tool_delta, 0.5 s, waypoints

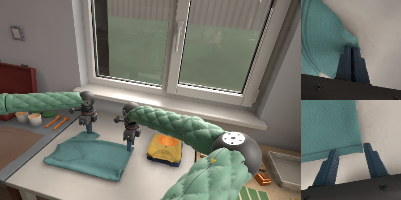R -54 653 734, 0 100 0, 20 0 98, 42. L -305 671 862, 0 100 0, 20 0 98, 3. Base. Camera 686, 3 46 89, 100 -7 0

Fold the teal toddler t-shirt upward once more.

R501504518503500500500 L500500501500500500503
